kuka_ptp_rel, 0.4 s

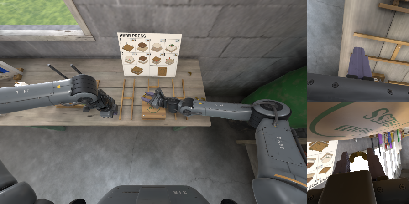R joints 70 35 -111 104 7 -15 -110, 503 53 102, 45 79 -42, -87 50 0, 37. L joints 103 48 -116 125 -72 -2 74, 380 229 132, 0 0 -100, 100 0 0, 0. Torso joints 481. Base. Head 0 69. Camera 216 0 729, 37 0 -93, 0 -100 0

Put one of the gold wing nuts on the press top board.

R: PTP_REL {A1 -2.23, A2 -1.00, A3 -0.49, A4 -2.44, A5 1.90, A6 0.73, A7 -1.42}
R: GRIP(1.0)
